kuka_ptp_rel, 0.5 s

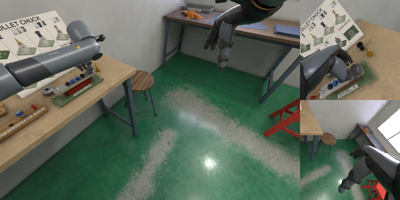R joints 71 72 -27 110 -103 101 -133, 498 -161 270, 0 0 -100, 100 0 0, 96, tips 17 -13 122, 29 106 123, 6 107 125, -18 107 121. L joints 67 66 -63 90 52 -92 96, 678 365 80, 1 0 -100, -52 -85 0, 37, tips 19 -17 125, 26 -71 125, 6 -70 125, -13 -40 67. Torso joints 549. Base. Camera 130 4 454, 69 5 -73, 7 -100 0

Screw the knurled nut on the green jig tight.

R: PTP_REL {A1 0.19, A2 -0.08, A3 -0.02, A4 0.02, A5 0.04, A6 0.13, A7 0.13}
L: PTP_REL {A1 0.98, A2 -2.56, A3 -0.26, A4 -1.06, A5 -0.59, A6 -1.30, A7 0.90}
L: GRIP(30.7)
L: SET_thumb({thumb_x -0.3, thumb_y 0.5, thumb_z 0.3})
SET_base({forward -0.1, left 0.0, turn_left 0.20})
